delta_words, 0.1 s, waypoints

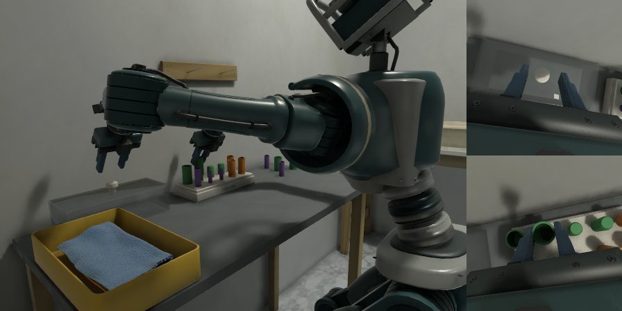R -127 231 1080, -41 82 40, 68 -2 74, 32. L -336 187 831, -42 82 39, 68 0 73, 50. Base. Camera 345, 0 20 98, 100 2 0

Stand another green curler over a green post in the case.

R right 1 down 8 tipnear 1 close 5 L right 0 tipaway 0 B500500500
